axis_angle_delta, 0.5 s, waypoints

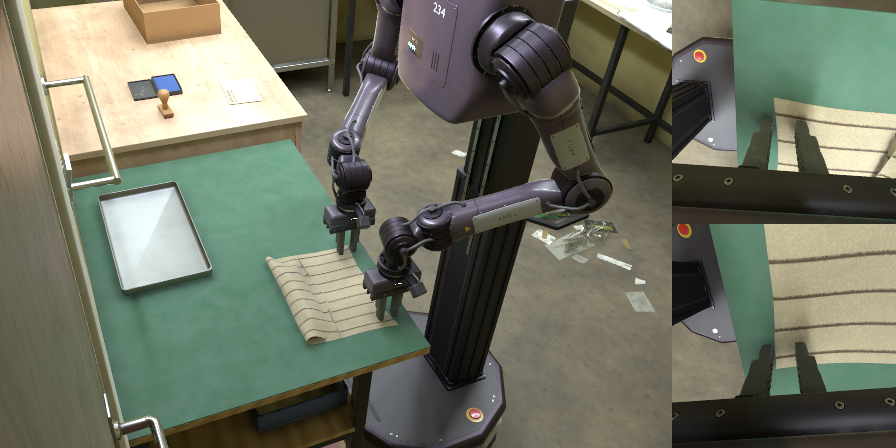R 235 -56 13, 0 0 -100, 100 -3 1, 22. L 241 165 13, 1 0 -100, 100 -2 1, 23. Base. Camera 806 1032 1086, -34 -69 -63, -91 40 5

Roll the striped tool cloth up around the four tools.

right position: 0.9 -0.1 -0.2; rotation: 0.41 0.79 0.46 0.5; gripper: 0.2
left position: 1.0 0.0 -0.1; rotation: -0.38 0.91 -0.16 0.3; gripper: 0.2
base: 0.0 0.0 0.0
